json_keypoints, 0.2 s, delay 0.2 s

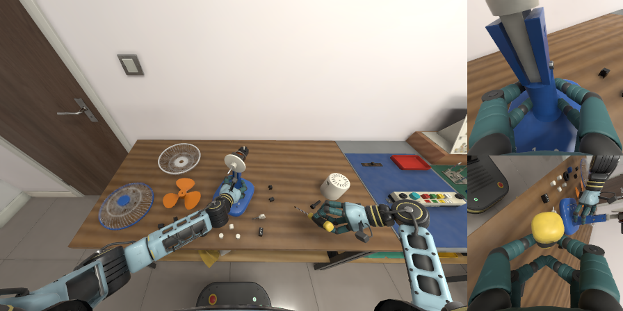R 348 -308 128, 24 72 -65, 51 47 72, 21, tips 19 -17 129, 19 20 130, -19 5 126, -19 -4 125. L 527 -17 69, 83 -32 -46, -43 -89 -15, 28, tips 19 18 130, 19 -26 131, -19 -24 131, -19 26 130. Base. Head 0 47. Camera 131 -2 681, 68 0 -73, 0 -100 0
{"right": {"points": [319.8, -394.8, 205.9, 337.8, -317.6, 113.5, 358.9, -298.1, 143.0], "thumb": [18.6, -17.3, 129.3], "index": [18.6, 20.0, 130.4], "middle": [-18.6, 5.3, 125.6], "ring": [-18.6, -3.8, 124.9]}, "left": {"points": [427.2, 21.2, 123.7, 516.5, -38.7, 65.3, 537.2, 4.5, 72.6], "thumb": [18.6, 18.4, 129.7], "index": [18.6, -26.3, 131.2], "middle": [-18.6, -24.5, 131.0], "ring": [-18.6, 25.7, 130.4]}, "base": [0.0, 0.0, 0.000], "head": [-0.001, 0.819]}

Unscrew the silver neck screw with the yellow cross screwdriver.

{"right": {"points": [316.6, -387.0, 205.3, 333.2, -296.4, 127.3, 358.3, -298.4, 134.7], "thumb": [18.6, 18.1, 106.7], "index": [18.6, -30.9, 87.4], "middle": [-18.6, -29.1, 94.5], "ring": [-18.6, 29.5, 94.9]}, "left": {"points": [425.9, 22.2, 118.8, 519.2, -31.1, 62.8, 533.5, -1.0, 68.1], "thumb": [18.1, -15.6, 107.8], "index": [18.6, 27.6, 90.5], "middle": [-18.6, 29.1, 89.2], "ring": [-18.6, -27.9, 89.9]}, "base": [0.0, -0.1, 0.000]}
